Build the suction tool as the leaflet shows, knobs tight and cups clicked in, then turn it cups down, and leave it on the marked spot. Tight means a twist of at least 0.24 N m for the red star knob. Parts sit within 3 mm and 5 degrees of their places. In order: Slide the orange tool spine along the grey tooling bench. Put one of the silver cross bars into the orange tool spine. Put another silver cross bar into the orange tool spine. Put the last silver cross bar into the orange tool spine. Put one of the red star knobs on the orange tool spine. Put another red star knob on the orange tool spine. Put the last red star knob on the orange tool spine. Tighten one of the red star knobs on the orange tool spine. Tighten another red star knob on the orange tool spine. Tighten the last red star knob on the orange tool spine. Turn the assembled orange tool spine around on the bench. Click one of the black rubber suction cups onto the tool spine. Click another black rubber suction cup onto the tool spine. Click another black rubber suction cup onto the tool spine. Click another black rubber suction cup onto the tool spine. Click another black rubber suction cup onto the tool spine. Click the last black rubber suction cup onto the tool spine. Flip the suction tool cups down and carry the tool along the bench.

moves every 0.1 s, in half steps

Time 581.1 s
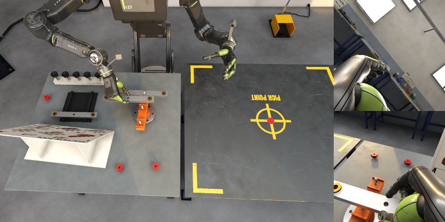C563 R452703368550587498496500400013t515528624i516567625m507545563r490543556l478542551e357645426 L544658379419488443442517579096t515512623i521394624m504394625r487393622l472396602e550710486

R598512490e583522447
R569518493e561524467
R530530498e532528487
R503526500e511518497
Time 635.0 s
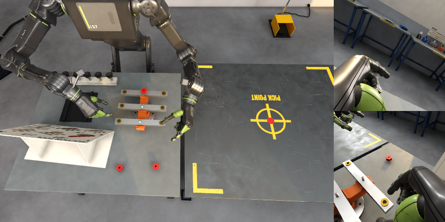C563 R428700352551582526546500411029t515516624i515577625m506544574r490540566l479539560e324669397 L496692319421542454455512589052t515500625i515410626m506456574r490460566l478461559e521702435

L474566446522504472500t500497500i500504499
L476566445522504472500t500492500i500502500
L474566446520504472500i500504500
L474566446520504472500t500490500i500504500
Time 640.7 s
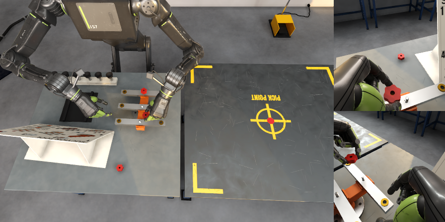C563 R428700352551582527546500411029t515516624i515577625m506544574r490540566l479539560e324669397 L470703347443582506511500599016t515475624i515433625m506455563r490458556l478458551e530694430

L478498599501528501500
L478506593500528500500
L481516582500524500500
L488528550501514501500
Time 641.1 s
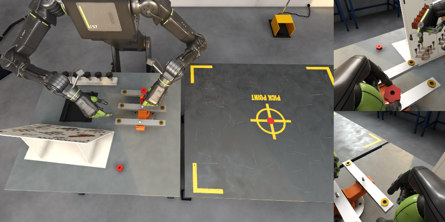C563 R428700353551582527546500411029t515516624i515577625m506544574r490540566l479539560e324669397 L467705366445582516529500596016t515475624i515433625m506455563r490458556l478458551e535692442

L496534518
L497522503
L499506501500502500500
hold
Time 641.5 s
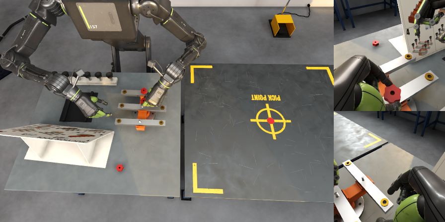C563 R428700352551582527546500411029t515516624i515577625m506544574r490540566l479539560e324669397 L466709367445582518530500595016t515475624i515433625m506455563r490458556l478458551e534693445

hold
L493500499
L487502496
L483504494
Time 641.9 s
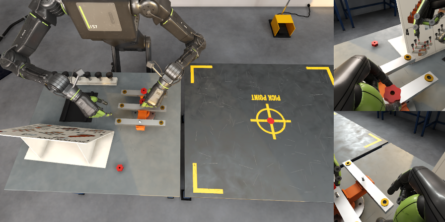C563 R428700352551582526546500411029t515516624i515577625m506544574r490540566l479539560e324669397 L465710366445582518530500595016t515475624i515433625m506455563r490458556l478458551e534694444

L483502494
L492500497
Lt500479494r500499499
L499498501
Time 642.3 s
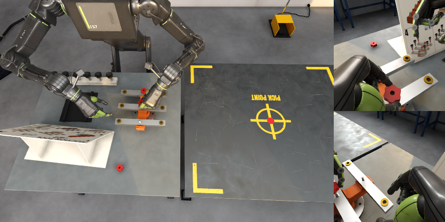C563 R428700352551582527546500411029t515516624i515577625m506544574r490540566l479539560e324669397 L463710365445582518530500595016t514475624i515433625m506455563r490457556l478458551e533695443

hold
hold
L501500504
L503502506
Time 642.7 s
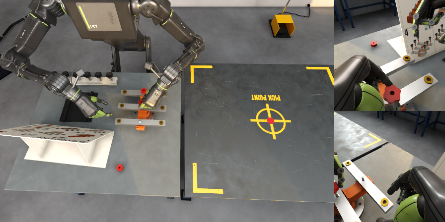C563 R428700352551582527546500411029t515516624i515577625m506544574r490540566l479539560e324669397 L463711366445582518530500595016t514475624i515433625m506455563r490457556l478458551e533695443

L501506504
L499508501
L496506499
L496506499
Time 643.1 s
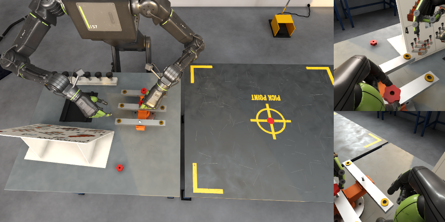C563 R428700352551582527546500411029t515516624i515577625m506544574r490540566l479539560e324669397 L463712365445582518530500595016t514475624i515433625m506455563r490457556l478458551e532695444

L496506499
L497504500
L499504501e492508503
L500506503
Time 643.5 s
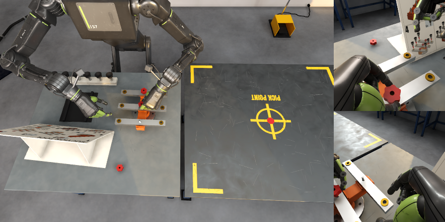C563 R428700352551582526546500411029t515516624i515577625m506544574r490540566l479539560e324669397 L463714365445582518530500595016t514475624i515433625m506455563r490457556l478458551e531696444

L500508503
L499506501
hold
hold
hold
